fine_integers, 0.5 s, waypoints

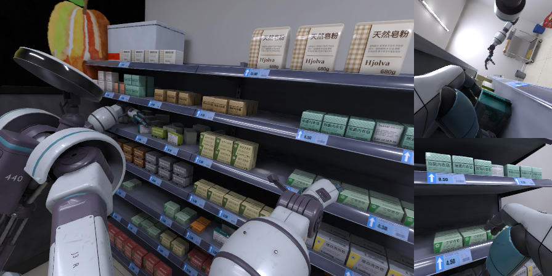R 530 -728 1165, 73 26 -63, 63 -60 49, 119, tips 21 -14 152, 30 130 154, 6 130 155. L 735 346 1162, 37 -64 -67, 43 76 -48, 65, tips 21 -15 153, 30 -101 154, 6 -101 155. Base. Camera -184 -778 1501, 80 54 -26, 57 -81 10
53004,-72752,116450,23675,13223,12754,11900,2133,-1362,15190,2991,12963,15359,579,13030,15450,73506,34625,116229,4115,24470,-8404,6499,2146,-1545,15341,2998,-10058,15443,608,-10109,15462,0,0,0

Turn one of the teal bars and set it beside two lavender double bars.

52985,-72730,116458,23671,13225,12757,11900,2124,-1353,15192,2996,12954,15362,572,13023,15453,73473,34743,115957,4107,24483,-8404,5513,2146,-2245,15341,2999,-9558,15443,608,-9609,15462,2,2,0
